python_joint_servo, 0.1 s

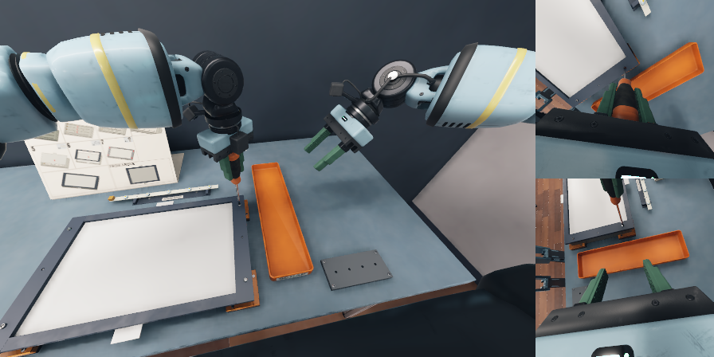R joints 141 53 -117 97 -40 60 118, 516 -195 215, 1 64 -77, 100 0 1, 62. L joints 134 10 -103 80 111 -84 109, 520 10 195, 0 0 -100, 67 -74 0, 29. Torso joints 431. Base. Head -10 45. Camera 181 -15 493, 70 -13 -70, -18 -98 0
right.servo_j([2.458, 0.925, -2.043, 1.698, -0.702, 1.044, 2.055])
right.gripper.move(0.062)
left.servo_j([2.335, 0.175, -1.798, 1.392, 1.936, -1.472, 1.895])
left.gripper.move(0.029)
torso.move(0.431)
base.move(0.000, 0.000, 0.000)
head.move(-0.178, 0.780)

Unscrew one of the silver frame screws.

right.servo_j([2.463, 0.926, -2.041, 1.698, -0.702, 1.047, 2.057])
left.servo_j([2.368, 0.164, -1.834, 1.384, 1.972, -1.452, 2.209])
left.gripper.move(0.000)
torso.move(0.429)
